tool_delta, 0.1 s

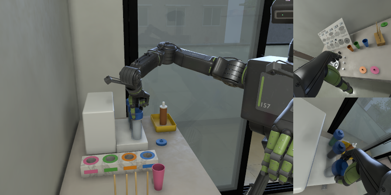R -46 392 952, 1 100 0, 27 -1 96, 52, tips 16 12 124, 24 79 125, 6 79 125, -10 43 56, -22 42 51. L 279 277 415, 0 100 0, 79 0 61, 96, tips 15 12 123, 21 -106 124, 4 -106 125, -13 -107 122, -28 -104 102. Base. Camera 553, 0 32 95, 100 0 0

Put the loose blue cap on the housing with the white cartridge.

R500499500500500495504t500497500i500503500m500503500r500499500l500500500 L500500500 B500500500
